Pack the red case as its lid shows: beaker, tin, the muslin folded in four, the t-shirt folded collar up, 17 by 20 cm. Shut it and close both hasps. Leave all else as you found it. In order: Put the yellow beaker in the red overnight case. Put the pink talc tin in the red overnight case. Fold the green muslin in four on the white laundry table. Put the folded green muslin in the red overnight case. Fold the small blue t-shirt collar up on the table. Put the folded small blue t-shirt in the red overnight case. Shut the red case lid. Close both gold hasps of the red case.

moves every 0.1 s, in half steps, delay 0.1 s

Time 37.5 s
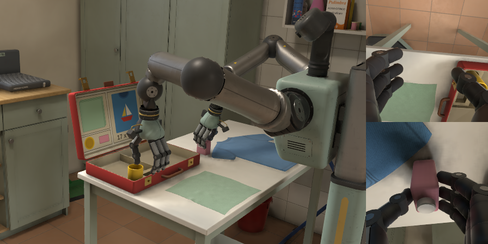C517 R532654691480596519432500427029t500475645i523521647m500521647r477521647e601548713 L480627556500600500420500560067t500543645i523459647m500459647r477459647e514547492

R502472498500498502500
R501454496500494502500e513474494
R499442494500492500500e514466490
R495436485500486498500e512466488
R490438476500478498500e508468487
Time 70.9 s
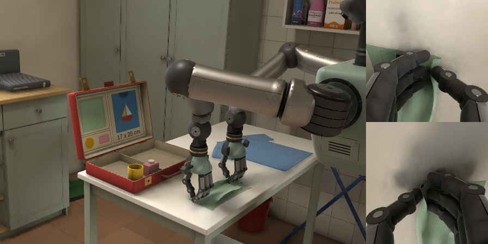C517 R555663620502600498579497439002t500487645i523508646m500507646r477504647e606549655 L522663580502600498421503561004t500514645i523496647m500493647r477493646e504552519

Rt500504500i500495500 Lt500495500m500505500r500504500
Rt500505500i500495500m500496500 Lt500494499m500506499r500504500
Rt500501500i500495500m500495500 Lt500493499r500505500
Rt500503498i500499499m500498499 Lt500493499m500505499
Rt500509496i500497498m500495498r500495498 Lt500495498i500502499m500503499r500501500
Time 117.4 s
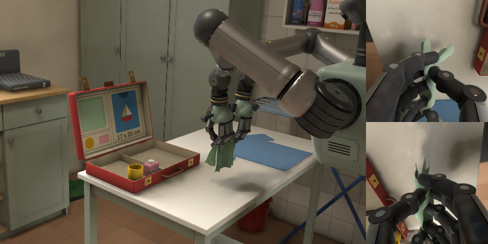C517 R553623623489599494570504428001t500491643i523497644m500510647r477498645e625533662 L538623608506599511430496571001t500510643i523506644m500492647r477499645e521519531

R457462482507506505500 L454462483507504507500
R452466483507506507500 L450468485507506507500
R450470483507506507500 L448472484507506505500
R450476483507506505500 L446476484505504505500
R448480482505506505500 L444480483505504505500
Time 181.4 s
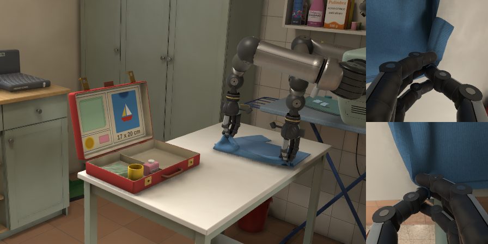C517 R616655661497600496562505579000t500493645i523495644m500510649r477493643e637548726 L561644702496600495438494422000t500507644i523503644m500490648r477505644e566544637

R509494508493500507500 L525496531495500505500
R511494508493500507500 L530498534495500505500
R510496510491500506500 L531502538495500505500
R510500510491500506500 L530508536495500505500
R510502512493500507500 L530512536495500505500
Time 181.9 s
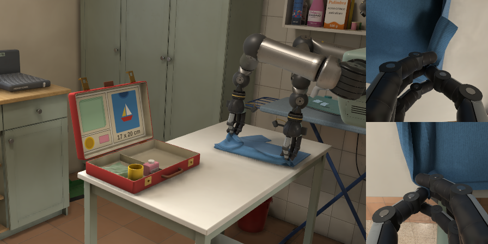C517 R618654663491599488561515578000t500493645i523495644m500510649r477493643e641548735 L568645711492599490439487422000t500507644i523503644m500490648r477505644e573543650

R510502510493500507500 L528516534495500505500
R510502512491500506500 L528520534495500505500
R510504510491500506500 L526522533495500505500
R512506510493500507500 L525526529493500505500
R512508510493500507500 L522528526495500505500
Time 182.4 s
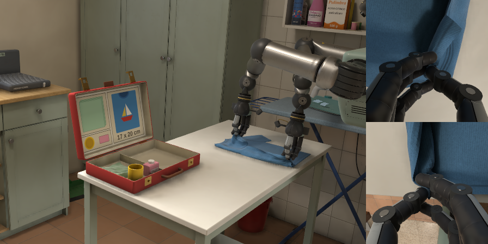C517 R620655666485597481560524576000t500493645i523495644m500510649r477493643e646551744 L574651720488598484439480423000t500507644i523503644m500490648r477505644e583549664

R510510510493500507500 L518528522495500505500
R509510508493500505500 L513522517
R507508503495500503500 L510518510497500504500
R506508501 L507512507
R502504500500500502500
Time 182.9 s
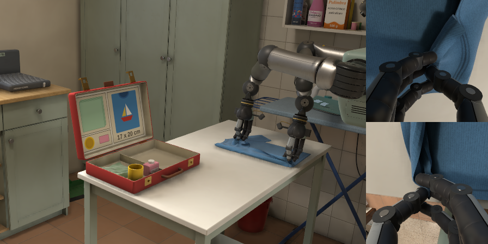C517 R622658668481595476559530575000t500493645i523495644m500510649r477493643e650555750 L578658725485597481440476424000t500507644i523503644m500490648r477505644e591556672

L500500498
hold
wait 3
R499498496 L501498496
hold
hold
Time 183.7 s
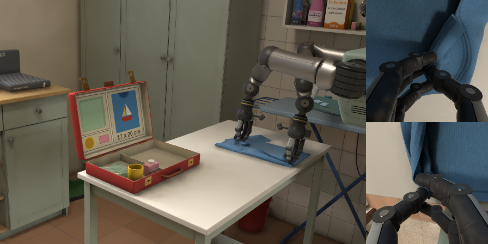C517 R622658668481595476559531575000t500493645i523495644m500510649r477493643e650555750 L578658725485597481440476424000t500507644i523503644m500490648r477505644e591556671

hold
hold
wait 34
R500494498500500498500
R500490498503500496500
R499484496507500495500
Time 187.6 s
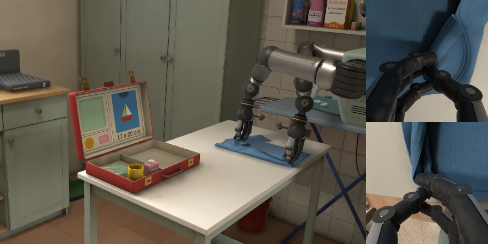C517 R621657668482596477559530575000t500493645i523495644m500510649r477493643e650554749 L578658725485597481440476424000t500507644i523503644m500490648r477505644e591556671

R501480496507500495500 L501498496
R501476496507500495500
R504476501507500493500
R506480503507500495500
R506486503505498497500
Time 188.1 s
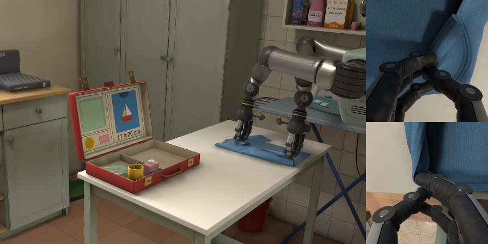C517 R622652668486598483560522577000t500493645i523495644m500510649r477493643e647548745 L577658725485597481440476424000t500507644i523503644m500490648r477505644e591556671

hold
R502498500500500500500
hold
hold
hold
R504500501
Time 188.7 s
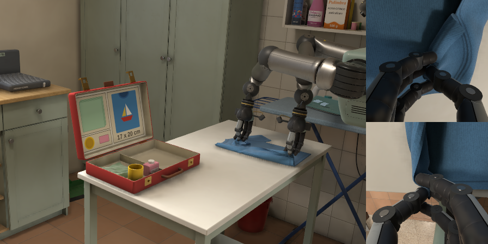C517 R622651669487598484560521577000t500493645i523495644m500510649r477493643e647547745 L578658725485597481440476424000t500507644i523503644m500490648r477505644e591556671

R505502505498500502500
R509506508495500503500 L502500498500500498500
R512510510495500505500
R514516513493500507500 L502502498502500498500
R514520513493500507500
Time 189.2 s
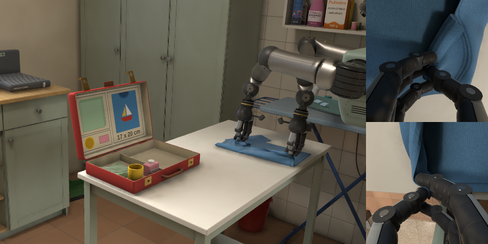C517 R624653671484597479559526576000t500493645i523495644m500510649r477493643e651550751 L578658725486597482440477423000t500507644i523503644m500490648r477505644e590556671

R510522510495500505500 L500500498502500498500
R509518508495500503500 L502500498502500498500
R506514503 L503500496502500498500
R502510500498500502500
R502506498500500502500
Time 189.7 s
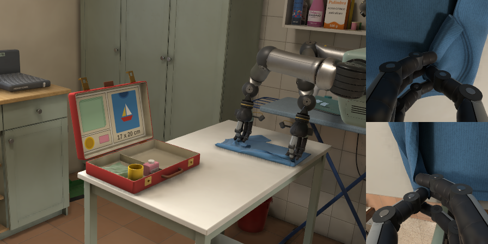C517 R626658673481595476559531575000t500493645i523495644m500510649r477493643e655556756 L578659725487598483440479423000t500507644i523503644m500490648r477505644e589556670

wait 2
R500498498
hold
Lm500513495
R500498498502500498500t500503497i500508502m500495497r500509503 L500498498502500500500t500498498i500492502m500505497r500492502
R500498498505500497500t500487500i500523503m500509498r500523504 L500498498502500498500t500513500i500480503m500491498r500481503
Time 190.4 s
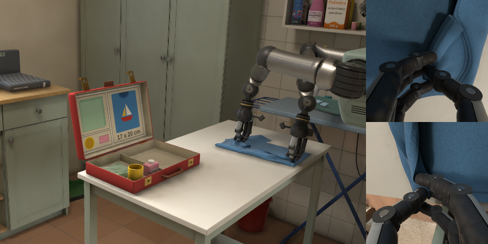C517 R626659674481595476559530575000t500493645i523496644m500511649r477495644e655556755 L578659725487598484440479423000t500507644i523503644m500490648r477504644e589556669

R499496496505500497500t500477500i500527502m500517498r500535503 L500496498503500496500t500524501i500474503m500483498r500468503
R499496496505500497500t500474501i500529501m500520499r500528501 L502496498503500496500t500526501i500473501r500475501
R500496498505500495500t500482500r500519500 L502496498504500499500t500518501i500482500m500484500r500483500
R500496498505500495500 L502496498504500499500i500489500m500492500r500490500
R498498498505500497500t500497500m500503500r500504500 Lt500503500
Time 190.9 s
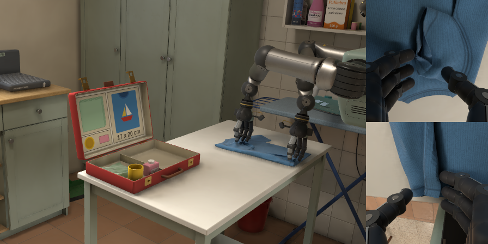C517 R626658673485597481560524576043t500469645i523529647m500530647r477528647e651554752 L578658725489599487439483422042t500531645i523472646m500471647r477474647e586555667

R499498496505500497500 L502498498503500496500r500496500
R501496496505500497500 L502498498m500499500
R500496498505500497500 L503496496502500498500i500499500
R500498498505500497500 L502496498504500499500
R500496498505500497500 L500494498505500497500
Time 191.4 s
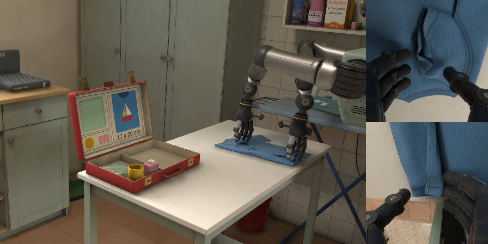C517 R625657673488598484560520577045t500468645i523530646m500531647r477530647e649552748 L578658725491599489439486422045t500532645i523470647m500470647r477470647e584554665

R500490498505500497500 L500490498
R500482498505500495500 L502482498503500496500e495484493
R501472496507500493500 L502472498505500495500
R501464496509500494500 L501462496507500495500
R501456496512500492500e489456472 L501456496507500495500
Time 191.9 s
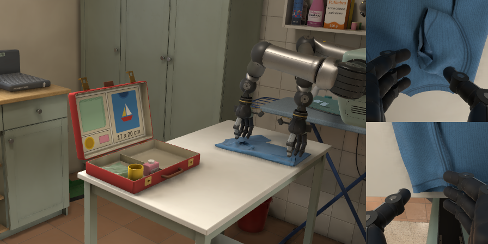C517 R625652673493599490561512578045t500468645i523530646m500531647r477530647e646546743 L578652725495600494438492422045t500532645i523470647m500470647r477470647e581550661

R500456498512500490500e491454472 L500454498507500495500
R500464498510500492500 L502462498507500495500
R500474498507500493500 L502474498505500497500
R500484498 L502486498
L502494498500500498500
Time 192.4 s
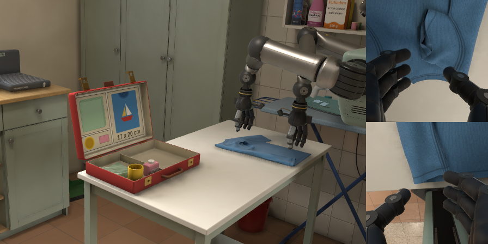C517 R625643672499600498562502579045t500468645i523530646m500531647r477530647e644538737 L578644725498600498438498421045t500532645i523470647m500470647r477470647e578545656

hold
hold
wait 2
R507500505500502500500 L501502496
R512500512500506500500 L499506494502500498500
R514500521500510500500 L500512492505500497500
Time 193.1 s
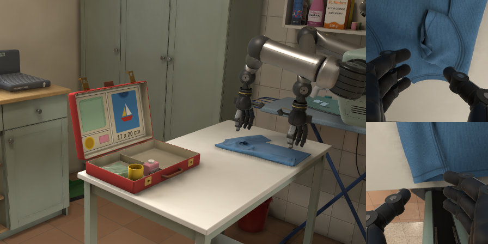C517 R626644673499600498563502578045t500468645i523530646m500531647r477530647e645538738 L578644725499600499438498421045t500532645i523470647m500470647r477470647e577545655

R518500526502514500500 L498516487507500495500
R525502531502516498500 L499522486507500495500
R530502536500518498500 L497526485507500493500
R529502540500520500500 L500530488507500493500
R527502542502522500500 L502532490509500494500
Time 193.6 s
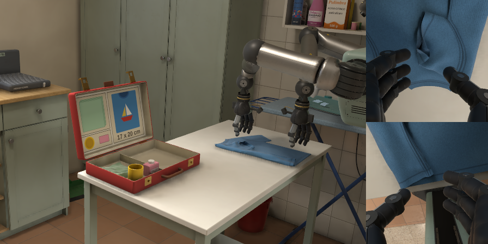C517 R631644682499600499573501568045t500468645i523530646m500531647r477530647e651539747 L577650722504600505438507421045t500532645i523470647m500470647r477470647e571550648

R527500540502522498500 L503532494507500495500
R526500537500520498500 L505530497505500495500
R524500537500520500500 L509526504505500497500
R524502537500520500500 L515522509
R522502537500520500500 L519512518502500500500
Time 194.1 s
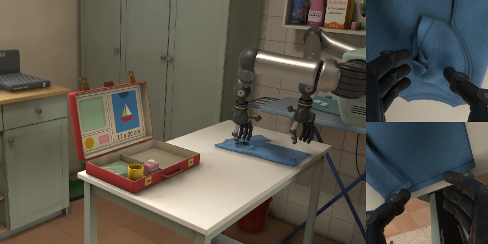C517 R637645692500600500584500554045t500468645i523530646m500531647r477530647e658539754 L578658721508599510439513422045t500532645i523470647m500470647r477470647e568556646

R522500537500522500500e536498527 L522504522
R520500536500522500500 L524500523
R518500534500520500500 L524498523
R518500536500520500500 L522498524
R518500536500520500500 L524498525
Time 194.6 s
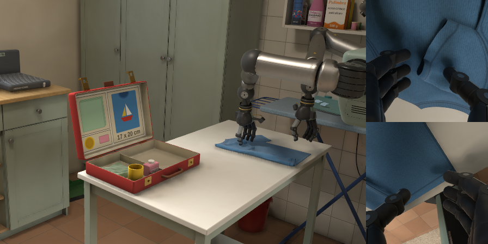C517 R642645704500600500594500534045t500468645i523530646m500531647r477530647e670540764 L584660728508599511439514422045t500532645i523470647m500470647r477470647e573558653

R517500538500522500500 L522498522e520502526
R515500537500522500500 L525498521e522498526
R514500535500520500500 L522496522
R512500535502520498500 L525494521
R512500535502520498500 L521486516
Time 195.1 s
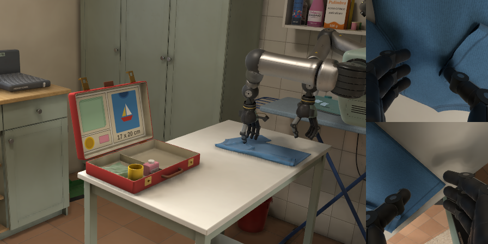C517 R646646714500600499599500515045t500468645i523530646m500531647r477530647e681541771 L590660735508599511439513422045t500532645i523470647m500470647r477470647e578558659

R512500535500520500500 L518478512
R510500534500522500500 L515472505500502500500
R510500534500522500500 L511468496500504500500
R508500534500520500500 L508468491500506502500
R506500532500520500500 L506472491500508502500
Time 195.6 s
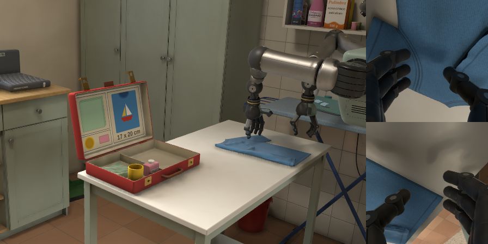C517 R649646725500600500600500495045t500468645i523530646m500531647r477530647e692542776 L594653737508599510437513423045t500532645i523470647m500470647r477470647e579554660

R506498532502520500500 L504474491500510502500
R506498534502520500500e528500505 L502478490498512502500
R503498529500518500500e526498505 L502482490498510502500
R502498523500516500500 L501484492500508502500
R501498514500512500500 L501488492500506502500
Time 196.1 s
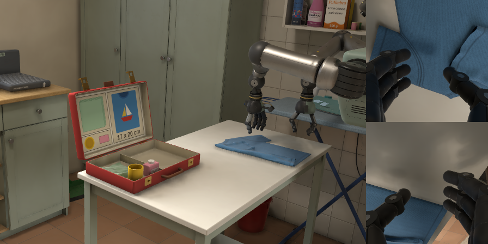C517 R650646734500600500597500477045t500468645i523530646m500531647r477530647e700543778 L595648735507599509430511429045t500532645i523470647m500470647r477470647e579550659

R500500510500508500500 L501492494500504502500
R501500504
hold
L501498496
hold
